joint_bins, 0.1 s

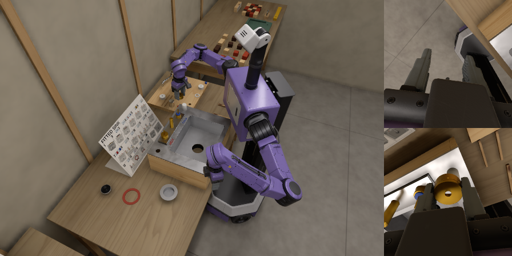R joints 74 68 120 130 46 134 -117, 381 -237 281, 0 0 -100, -78 -62 0, 41. L joints 153 101 53 128 -14 -157 100, 340 399 327, 0 0 -100, 0 -100 0, 51. Torso joints 764. Base. Camera 540 917 1323, -13 -64 -76, -98 20 0

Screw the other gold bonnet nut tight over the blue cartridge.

134 114 122 121 128 129 122 84 128 128 128 128 128 128 128 138 128 128 128 128
